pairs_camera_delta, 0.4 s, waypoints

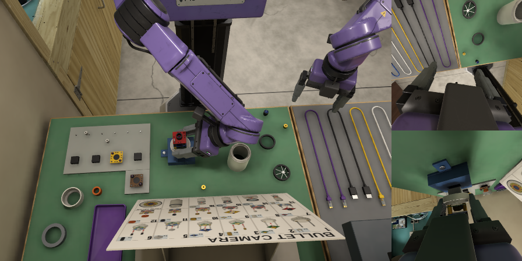R -45 38 806, -78 21 59, -12 88 -47, 57. L 314 -78 743, 0 47 88, -94 -29 16, 94. Base. Camera 796, 0 -46 -89

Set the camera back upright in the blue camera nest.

R: position x=+0 y=+4 z=+6 rotation rx=+0.3 ry=+0.4 rz=+0.3 grip=-10 | L: position x=+0 y=+0 z=-1 | base forward=+0 left=+0 turn_left=+0.0
